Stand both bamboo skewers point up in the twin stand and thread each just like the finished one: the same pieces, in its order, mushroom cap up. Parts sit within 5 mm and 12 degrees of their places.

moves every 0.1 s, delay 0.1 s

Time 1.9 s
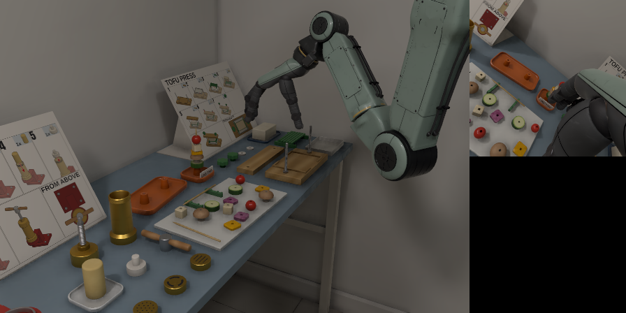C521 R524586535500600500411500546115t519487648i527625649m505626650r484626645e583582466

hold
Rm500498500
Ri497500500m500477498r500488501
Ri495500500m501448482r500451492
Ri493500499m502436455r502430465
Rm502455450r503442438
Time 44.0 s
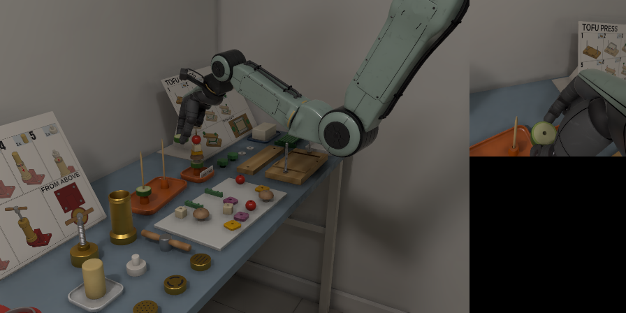C521 R458600557464593490474501597022t520527649i520582650m508553576r487552568e555573482

R490494503t500504500m500500503r500499502
R497498501m500499504r500499503
R500499500501500500500r500499503
Ri500496500m500500503
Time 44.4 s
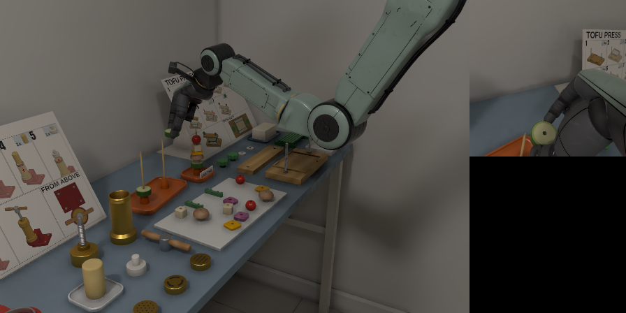C521 R456599558464593490475500597022t520526649i520582650m508553580r487550571e553572483

hold
R499500499
R492501496
R485502493
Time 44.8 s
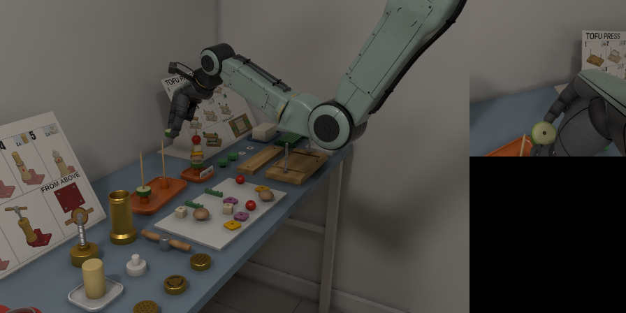C521 R455599557464593490475500597022t520527649i520583650m508553582r487550572e552571483

R484501493
R488501495
R493502498
R498503501
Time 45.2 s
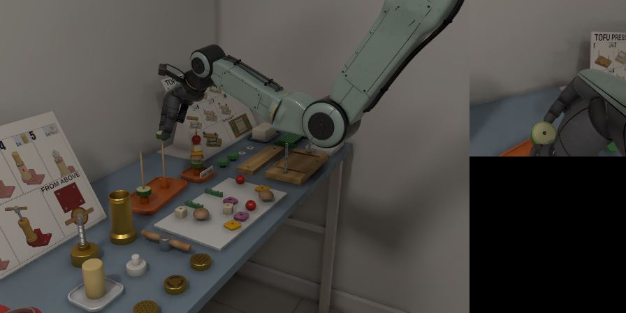C521 R449600555464593490475500597022t520527649i520583650m508553582r487550572e549570483

R500503502
R500503502
R500504501
R500504501
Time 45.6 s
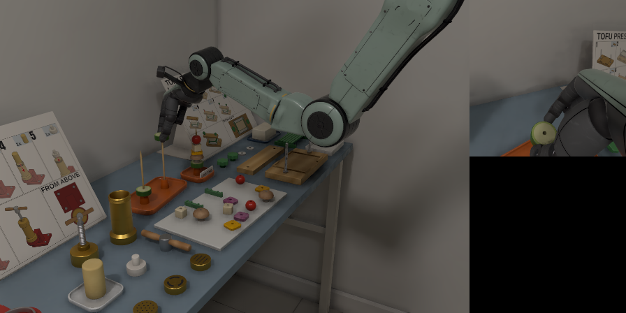C521 R449601555464593490475500597022t520527649i520583650m508553582r487550572e549570483

R500507500
R500510499
R500514498
R500519499
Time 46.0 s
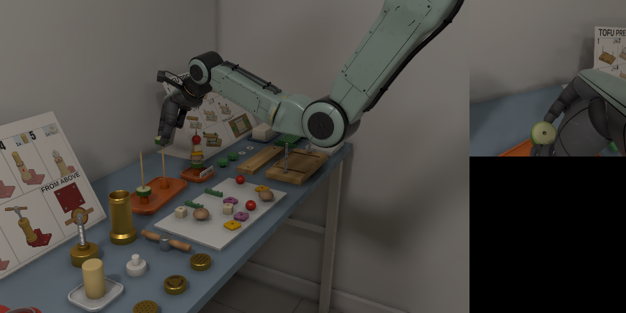C521 R449605555464593490475500597022t520527649i520583650m508553582r487550572e550571482

R500526500
R500532500
R501535500
R501534500i501495499r500499501
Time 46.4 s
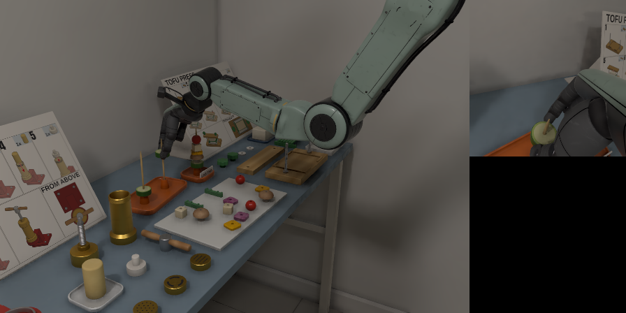C521 R449617555464593490474500597022t520527649i520583650m508553582r487550572e551571482

R501527500t500505499i501494499m500500499r500499500
R500520500t500506499i501493499m500500498r500500499
R500515500t501507498i501493498m500500497r500501498
R500511500t500505499i500495499
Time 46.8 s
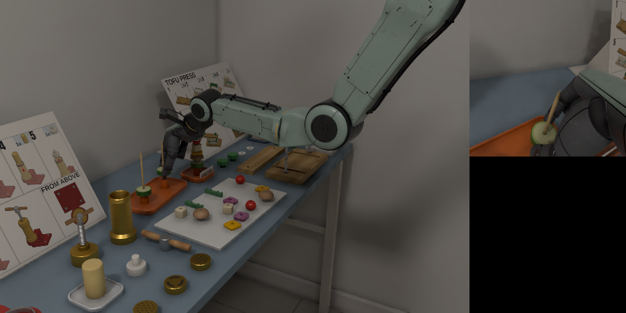C521 R449629555464593490475500597022t520527649i520582650m508553580r487550572e551571482

R500506500t500504499i500496499m500500501
Rr500500501
Rm500500502r500499502
Rm500500502
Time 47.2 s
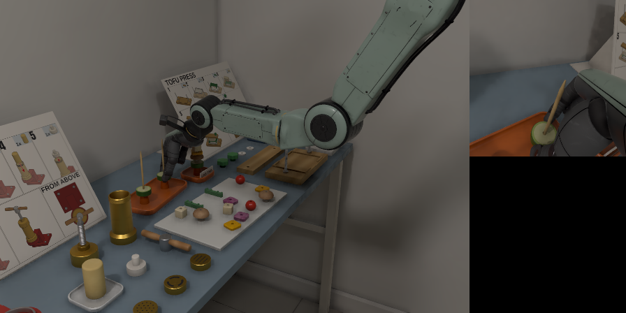C521 R449631555463593490475500597022t520527649i520583650m508553581r487550572e550571482

Rt500503500i500497500m500500501
R500501500t500501500i500499500m500500499r500501499
R500502500t500499500i500500499m500500499
Ri500501500
Rt500499500i500501500
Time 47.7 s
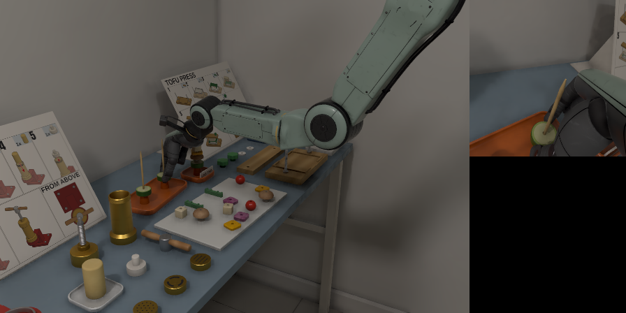C521 R449631555464593490475500597023t520526649i520584650m508553580r487551572e550571482

Rt500499500i500501500
Rt500497500i500503500
Rt500494500i500508500m500500502r500499502
Rt500493500i500509500m500500506r500498505
Rm500500507r500499506
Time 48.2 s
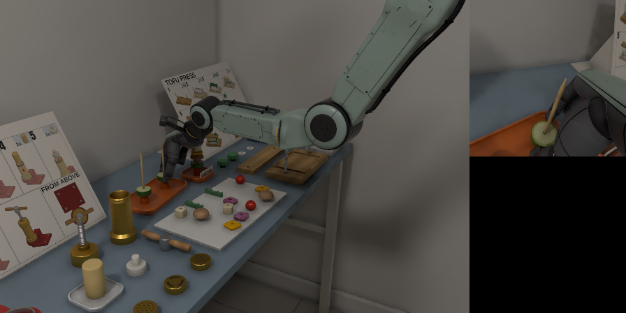C521 R449632555464593490475500597034t520519649i520593650m508553585r487549575e550571482

R503496499t500501500i499500500m500500506r500499505
R508486498t500499500i500502500
R515480494500499500500t500497500i500503500r500500502
R521481486r500500501
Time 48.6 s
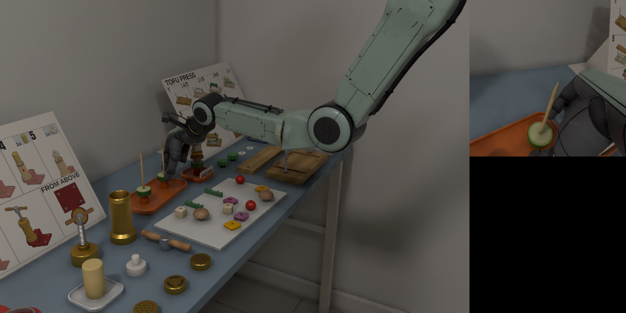C521 R453625553463593490474500597038t520517649i519596650m508553589r487549579e554573480

R526487475500498499500
R528493464500497499500m500500501
R528499458499497499500
R526504455499497499500
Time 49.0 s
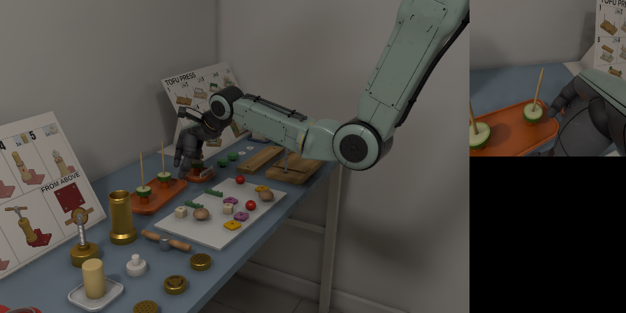C521 R466623537465593489471500596040t520515649i519596650m508553590r487549579e568580469

R524507453500497499500
R523508454500497499500
R521507457499497500500
R518506463499497500500
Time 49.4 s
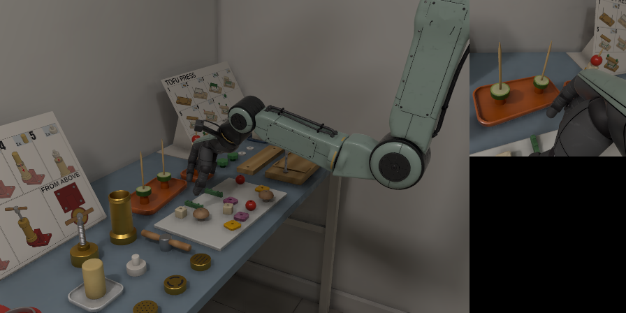C521 R474625520465593489468499595040t520515649i519596650m508553590r487549579e583583457

R515505470
R512504475499498499500
R508503482
R504501492
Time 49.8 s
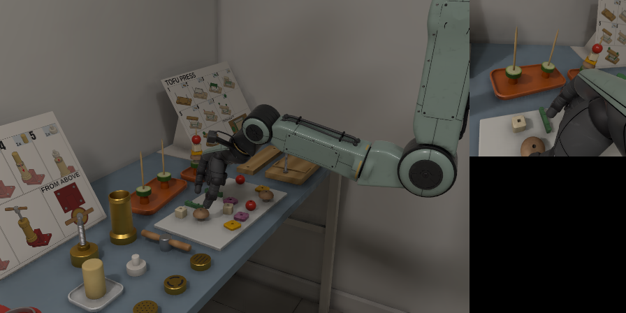C521 R480627509467593488465500594040t520515649i519596650m508553590r487549579e591584452

R501500498
hold
hold
R497508499t500503500i500497500
R494515498t500505500i500495500
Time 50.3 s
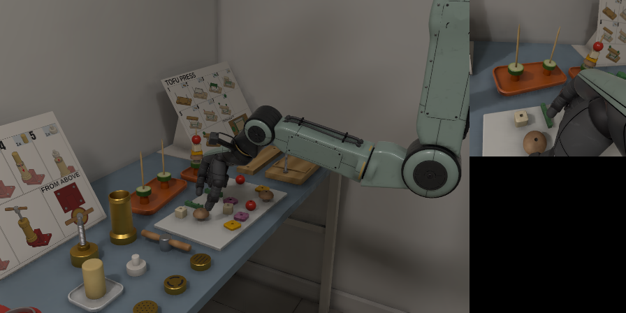C521 R480627508467593487465500594040t520515649i519596650m508553590r487549579e591584452

R495517499i500495500
R497515500t500504500i500495500
R499514499t499504500i500495500
R500511499t500504500i500495500
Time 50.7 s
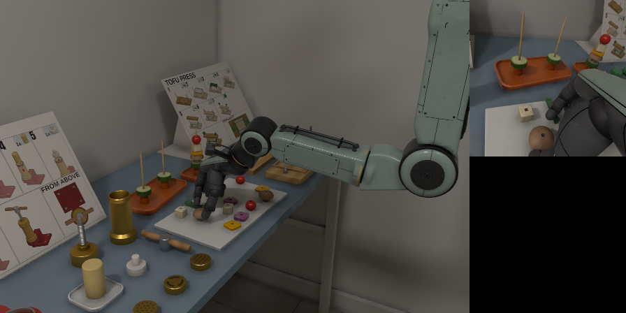C521 R478635508467593487465501594031t520521649i520590650m508553590r487549579e590584453

R501506500t500504500i500495500
Rt500504500i500495500
Rt500504500i501495500
Rt500504500i501494500
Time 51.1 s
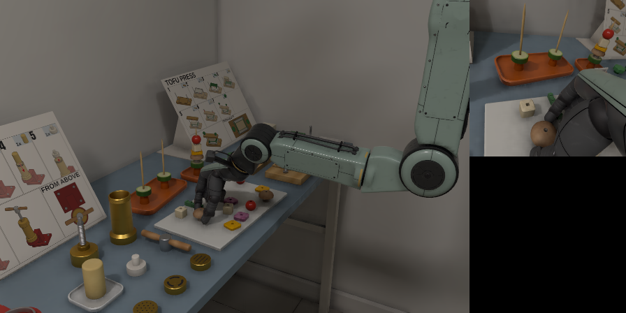C521 R478637507467593487465501594024t520525649i520584650m508553590r487549579e591584453

Rt500501500i500498500
Rt500505499i500495499m500500498r500500499
Rt501508498i501493498m500499496r500500496
hold
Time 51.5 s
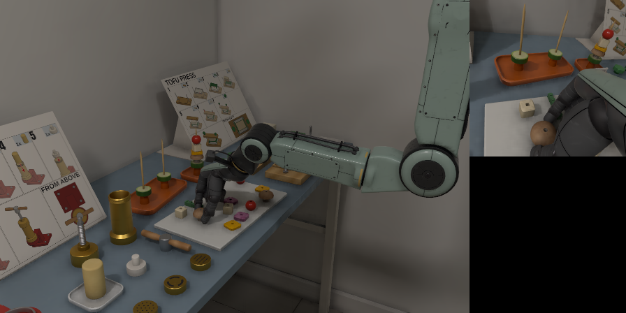C521 R478637507467593487465500594021t519527649i520582650m508552588r487549578e591584453

R500499500t501509498i501491498m500500496r500500496
R500493500m500500496r500500497
R499485500m500500496r500500497
R495478503t501508499m500500496r500501497
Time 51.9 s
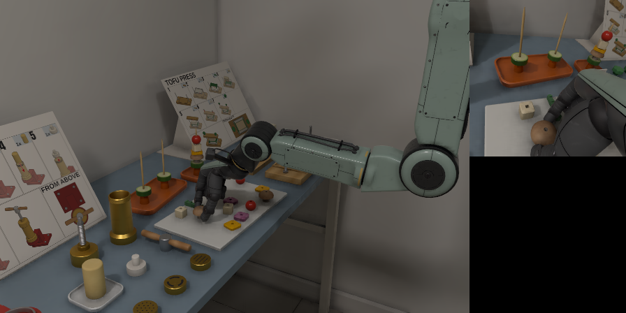C521 R478634507467593487465500594021t520527648i520582650m508552583r487549573e590584453

R490474508
R482470516m500500496r500501497
R473467522
R468466526m500501497r500501497
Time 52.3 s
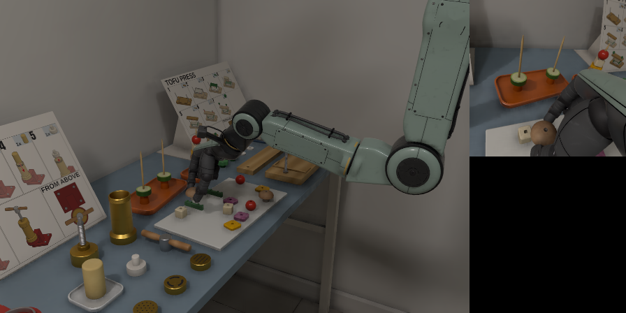C521 R470620514466593487465500594021t520527648i520582650m508552578r487550570e581583458

R467468527
R466469528
R466470527m500501499r500501499
R470473523
